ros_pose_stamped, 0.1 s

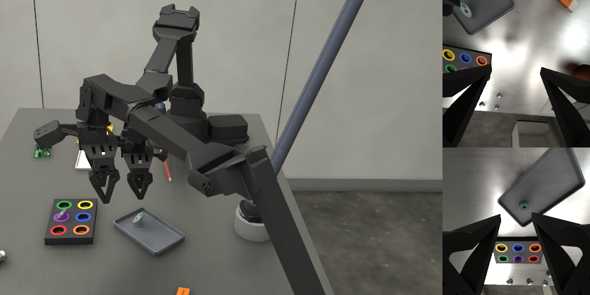R 263 -73 91, 0 -2 -100, 11 99 -2, 42. L 353 55 181, -1 8 -100, 0 100 8, 66. Camera 422 930 742, -29 -84 -47, -96 29 8
right_pose: {position: {x: 0.2630, y: -0.0732, z: 0.0906}, orientation: {x: 0.057, y: 0.998, z: -0.008, w: 0.001}}
right_gripper: {position: 0.0416}
left_pose: {position: {x: 0.3527, y: 0.0552, z: 0.1815}, orientation: {x: 0.001, y: -0.999, z: -0.038, w: 0.003}}
left_gripper: {position: 0.0660}

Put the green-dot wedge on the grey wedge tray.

right_pose: {position: {x: 0.2578, y: -0.0837, z: 0.1192}, orientation: {x: 0.058, y: 0.998, z: -0.001, w: 0.004}}
left_pose: {position: {x: 0.3529, y: 0.0550, z: 0.1817}, orientation: {x: 0.001, y: -0.999, z: -0.038, w: 0.002}}
